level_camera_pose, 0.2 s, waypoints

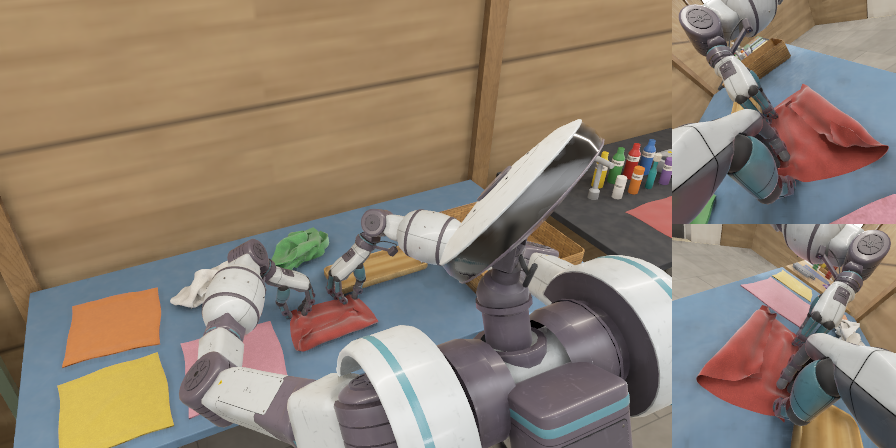R -9 1077 1249, 2 100 0, -94 2 -35, 17, tips 22 38 153, 29 73 155, 6 76 155. L -165 1078 1190, -2 100 0, -91 -2 -41, 24, tips 22 -35 153, 30 -80 154, 6 -78 154. Base. Camera 1898, -2 55 84, 100 4 0
R498769562502600500406502465017t500500500i500500500m500500500 L459770548498600500409498459024t500500500i500500500m500500500 B500500500

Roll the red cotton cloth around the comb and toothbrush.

R497771562503600500406503465007t500505500i500494500m500494500 L459771548498600499409498459017t500495500i500503501m500505500
